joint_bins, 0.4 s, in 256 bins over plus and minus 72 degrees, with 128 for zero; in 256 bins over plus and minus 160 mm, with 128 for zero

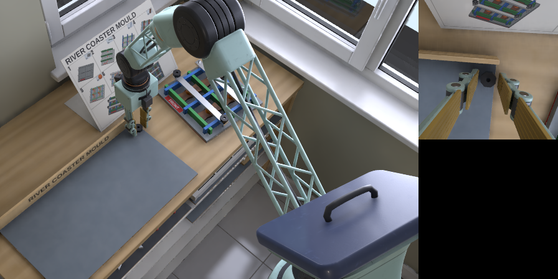R joints 9 48 99 0 33 -6, 824 -129 838, 0 0 -100, -6 -100 0, 41. Torso joints 121. Camera 72 567 2289, 30 -47 -83, -76 -65 9

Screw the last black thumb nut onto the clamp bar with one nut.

128 128 128 128 128 128 1 128
